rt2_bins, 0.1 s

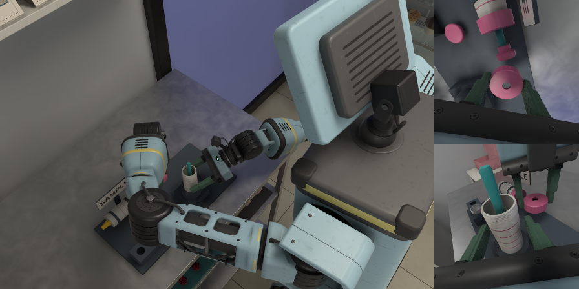R 429 113 114, 48 81 -34, 86 -51 0, 61. L 531 149 96, 0 -1 -100, 82 -57 1, 53. Base. Camera -29 592 1182, 35 -48 -80, -81 -58 -1

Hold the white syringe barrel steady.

0 128 128 128 128 128 128 207 126 127 146 128 128 128 154 128 128 128
